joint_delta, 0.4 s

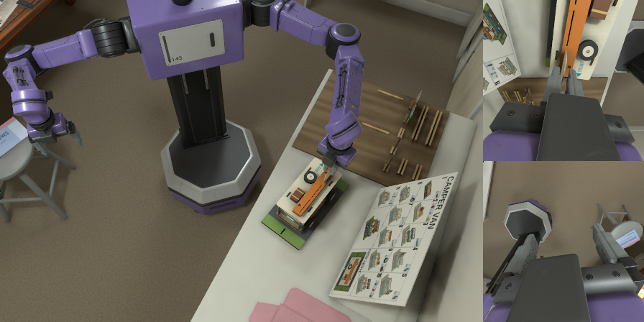R joints 135 108 68 124 -26 -152 82, 330 -460 231, 0 0 -100, 0 -100 0, 94. L joints 91 44 95 72 -51 -118 13, 607 298 188, 0 0 -100, -82 -57 0, 14. Torso joints 740. Base. Camera 1124 -91 1298, -48 11 -87, 27 96 -3

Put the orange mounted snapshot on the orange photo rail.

R500500500500500500500500 L538493492488541460519500 B500500500
